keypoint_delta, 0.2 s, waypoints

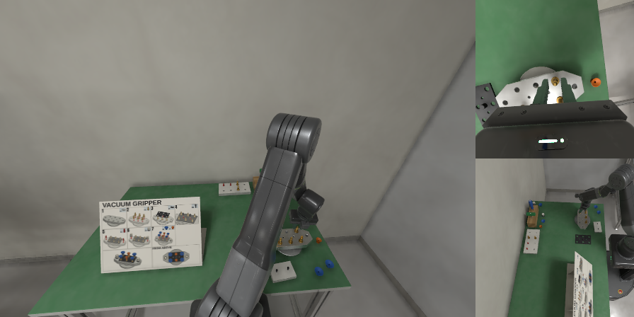R 292 667 514, 2 97 25, 100 0 -8, 24. Base. Camera 1601, 0 49 87, 100 0 0

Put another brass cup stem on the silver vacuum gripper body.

R491477509497499501506499501 B500500500
